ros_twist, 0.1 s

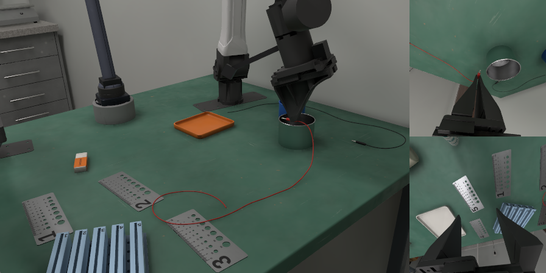R 399 -292 120, 6 1 -100, -7 100 1, 75. L 390 237 80, 29 21 -94, -55 83 1, 4. Camera 906 -202 342, -82 40 -41, 46 89 -4

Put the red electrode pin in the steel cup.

right_twist: {linear: {x: 0.000, y: 0.000, z: 0.000}, angular: {x: 0.00, y: 0.00, z: 0.00}}
right_gripper: {position: 0.075}
left_twist: {linear: {x: -0.082, y: 0.108, z: 0.018}, angular: {x: -0.01, y: -0.06, z: -0.27}}
left_gripper: {position: 0.000}
